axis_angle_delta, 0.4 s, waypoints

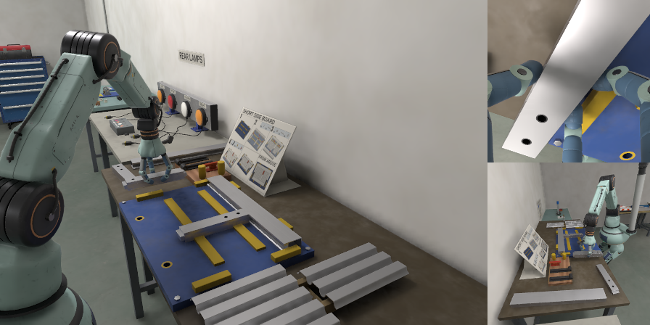R 431 335 840, 2 1 -100, -29 -96 -1, 41, tips 0 -33 147, 20 17 144, -19 17 144. Base. Camera -140 -718 1347, 64 68 -37, 72 -69 -1

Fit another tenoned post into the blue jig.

position: 2.0 -8.0 1.7; rotation: 0.19 -0.25 0.95 1.6; gripper: 2.6; thumb: 0.0 1.6 -0.6; index: -0.7 -1.0 -0.4; middle: 0.7 -1.1 -0.4
base: 0.0 0.0 0.0
